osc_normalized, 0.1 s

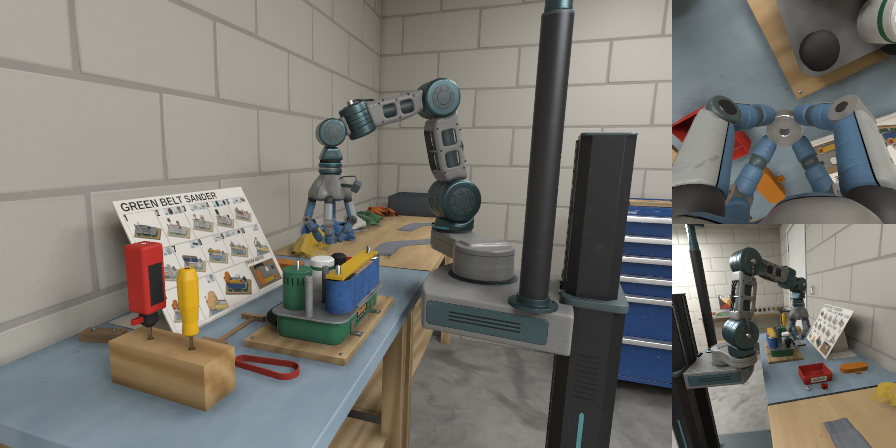R 432 77 152, 0 0 -100, 92 40 0, 32, tips 0 -25 157, 26 0 157, 0 26 157, -25 0 157. Base. Camera -93 1059 370, 45 -88 -17, -89 -46 1

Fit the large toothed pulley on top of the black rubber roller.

[-0.082, 0.138, 0.032, 0.000, 0.000, 0.000, 0.78, 0.000, 0.000, 0.000, 0.000, 0.000, 0.000, 0.000, 0.000, 0.000, 0.000, 0.000, 0.000, 0.000, 0.000, 0.000]
